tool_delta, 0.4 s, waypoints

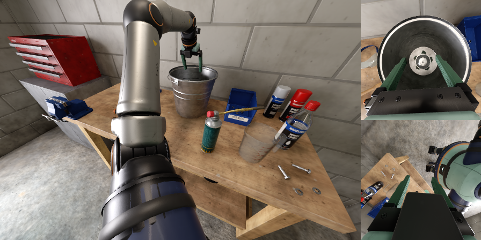R 245 74 -15, 2 100 -3, -92 1 -40, 58. L 71 205 710, 19 89 41, 90 1 -43, 80. Camera 1361, 0 63 77, 100 0 0

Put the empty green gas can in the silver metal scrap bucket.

R500500500 L516500464497500506500
